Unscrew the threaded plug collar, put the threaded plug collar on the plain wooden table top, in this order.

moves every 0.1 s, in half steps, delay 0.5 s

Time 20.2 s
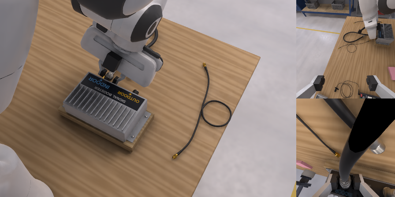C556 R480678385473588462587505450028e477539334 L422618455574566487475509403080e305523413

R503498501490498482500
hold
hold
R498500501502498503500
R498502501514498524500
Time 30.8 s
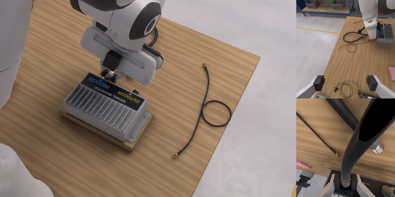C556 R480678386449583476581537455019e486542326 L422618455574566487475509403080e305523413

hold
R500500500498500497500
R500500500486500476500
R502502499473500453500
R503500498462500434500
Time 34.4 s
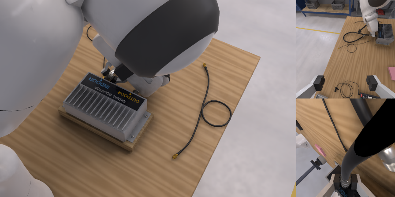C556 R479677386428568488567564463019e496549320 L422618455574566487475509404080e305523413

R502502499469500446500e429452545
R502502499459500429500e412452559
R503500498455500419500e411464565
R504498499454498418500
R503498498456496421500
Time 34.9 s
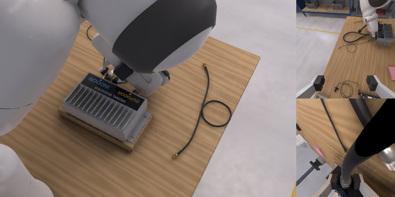C556 R479678386435574484573555459028e492546323 L422618455574566487475509403080e305523413

R504498499460496426500
R504496499465498434500
R503498501474498450500
R501498502483496468472
R500500500490498485500
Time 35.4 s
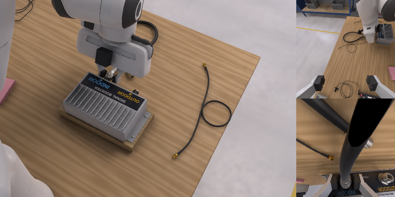C556 R480678385495586449584476452028e471539339 L422618455574566487475509404080e305523413

hold
hold
hold
hold
R498500501503500505500
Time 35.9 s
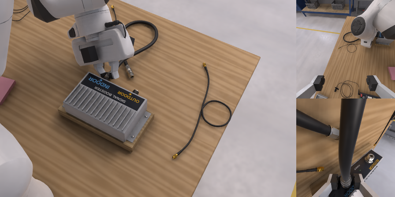C556 R481677385527569433567436462027e466544351 L422618455574566487475509403080e305523413

R497502499516500528500
R496502501529500550500
R496502501538500566500e533474432
R494502502542500576500
R494502502544500579500
R494502502544500576500
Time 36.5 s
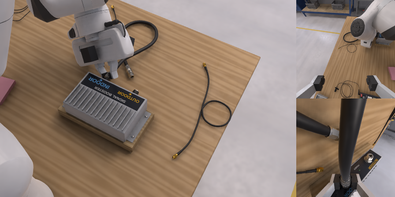C556 R481677385524571434570440461019e467542348 L422618455574566487475509404080e305523413

R494500502540502570500
R496500501535502563500e581542445
R496500501528502549500e570542453
R497500499520502533510e548534467
R498500501510500518509
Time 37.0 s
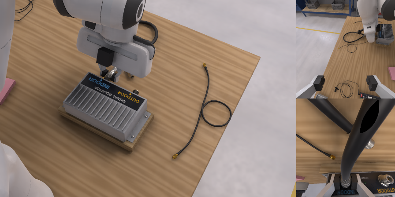C556 R480678386466588466586515452019e480539330 L422618455574566487475509403080e305523413

hold
hold
R499500498501502497500
R502500499487502477500
R502502499473500453500
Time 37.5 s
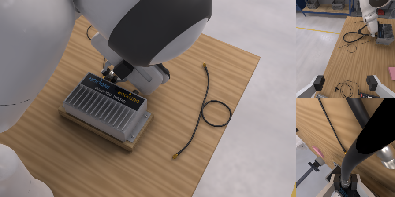C556 R479677386429569488568563462020e496549320 L422618455574566487475509403080e305523413

R502502499462498434500
R503502498456498421500
R503498501454498418500
R503496501454498418500e439496560
R504498499458498424500
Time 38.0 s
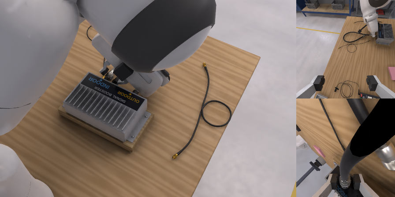C556 R479678386436575484574553458028e489544325 L422618455574566487475509403080e305523413

R504498499463496431500
R503498501470496445500
R501496502480496463472
R503498501488498479500
hold
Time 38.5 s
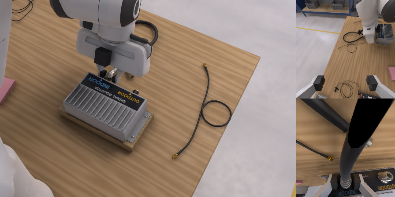C556 R480678385498585448583473452028e470539342 L422618455574566487475509404080e305523413

hold
R500500500501500502500
R498502501512500521500
R497502502526498545500
R496502501535500563500
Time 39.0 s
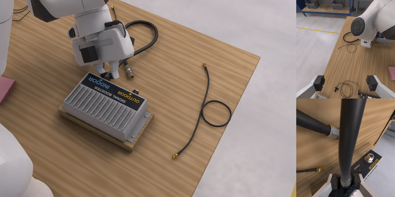C556 R481677385527568432567436462020e466544351 L422618455574566487475509403080e305523413

R494502502540500574500
R494502502543500577500e551494436
R494500502544500576500e568510440
R494500502541500571500
R494500502538500566500
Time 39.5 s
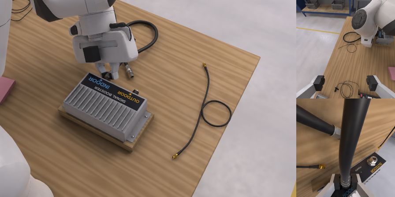C556 R481678385510581442579459455019e469539342 L422618455574566487475509404080e305523413

R497500502531500554500
R497500502523502538510
R498500501513502523509
hold
hold
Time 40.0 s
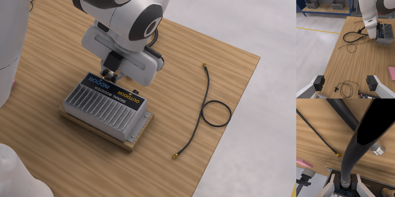C556 R480678386447582477580539455019e487543326 L422618455574566487475509403080e305523413

hold
hold
hold
hold
hold
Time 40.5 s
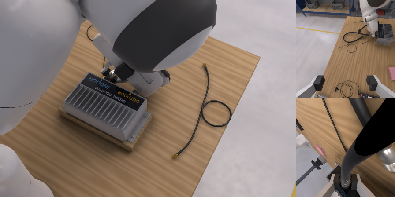C556 R479677386428568489567564463019e495548321 L422618455574566487475509404080e305523413

R500500500492500484500
R502502499478500460500
R502500499466498439500
R503500498458498427500 L500500500
R503500498456498421500e421472558
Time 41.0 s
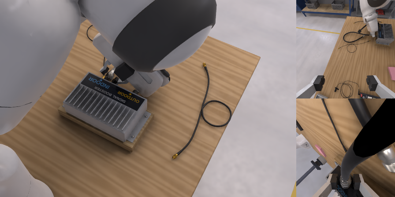C556 R479678386428568489567564462028e495548321 L422618455574566487475509404080e305523413

R503498498455498419500e437490557
R502498499457498423500
R504496502461496428500 L500500500
R504498499467496440500
R503498501475498456500
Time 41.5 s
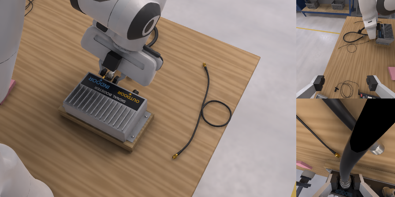C556 R480678385473589462587505450028e476538334 L422618455574566487475509404080e305523413

R503498501485498471472
hold
R500500500498498497500
hold
hold
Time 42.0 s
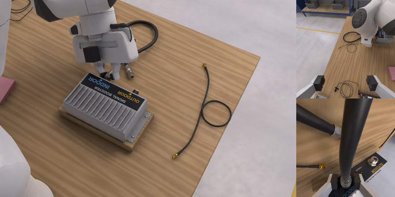C556 R481678385523572434570441460028e466543349 L422618455574566487475509404080e305523413

hold
R498500501506500513500
R497502499519500535500
R496502501532500558500
R494502502538500571500
R494502502542500576500e546488435 L500500500
